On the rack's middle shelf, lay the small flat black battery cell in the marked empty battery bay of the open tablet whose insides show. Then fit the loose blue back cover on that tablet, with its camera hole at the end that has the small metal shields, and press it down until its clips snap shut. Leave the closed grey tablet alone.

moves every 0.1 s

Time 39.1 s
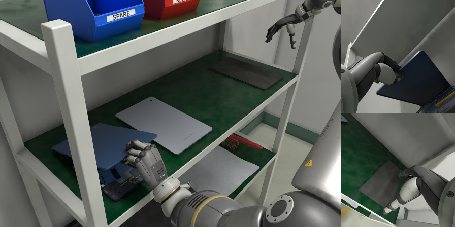C535 R598602510500600500426500567081t513490603i518589604m503590605r489590602l476588586e694558505 L475620383424514563506599485000t513465603i520458605m505458603r492464547l482465543e539583303

L504514496
L504513497499500499500
L503513497498500498500
L504513497496500496500
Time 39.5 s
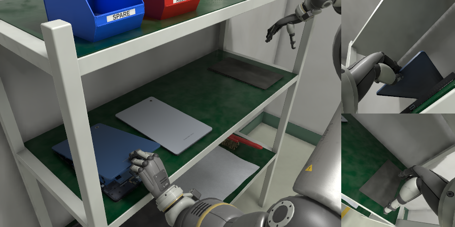C535 R598602510500600500426500567081t513490603i518589604m503590605r489590602l476588586e694558505 L476627381424517563508598483000t513466603i520458605m505459603r492464547l482465543e540586304

L503512497493500492500
L502512497491500489500
L502513498490501488500
L502513498489501488500
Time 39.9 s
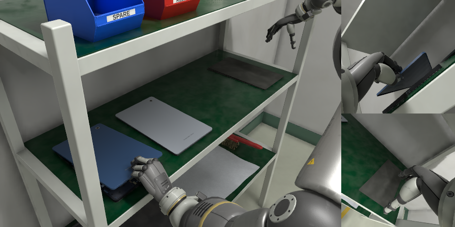C535 R598602510500600500426500567081t513490603i518589604m503590605r489590602l476588586e694558505 L477632380429536560522593470000t513467603i520458605m505458603r492464547l482465543e539581302

L502511499490500489500
L501510499492500491500
L501507499494500494500t503460473m498517489
hold
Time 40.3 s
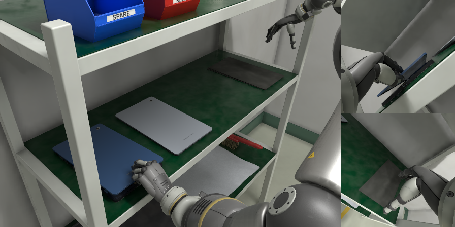C535 R598602510500600500426500567081t513490603i518589604m503590605r489590602l476588586e694558505 L478636380432547556530588463000t512470604i520458605m505457603r492464547l482465543e538577301

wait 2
L500500500498500498500t500476489i496513494m499509495
L499499500t501500500i500501500m500501500
L499498499t500501500i501500500m500499500
Li502500500
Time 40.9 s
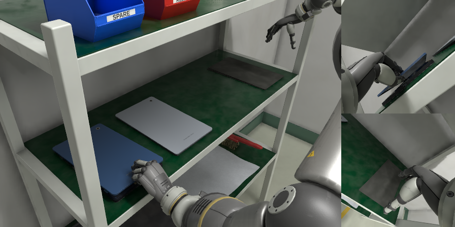C535 R598602510500600500426500567081t513490603i518589604m503590605r489590602l476588586e694558505 L478635380432548556531587463003t513472605i520456606m505457604r492464547l482465543e537576300

Lt499499499i500499500m500498500
L500499501t499499499i501495501m500498500
Lt499502499i501492499m500495500
L500499500t500506500i501484498m500491501r500501504l500502502
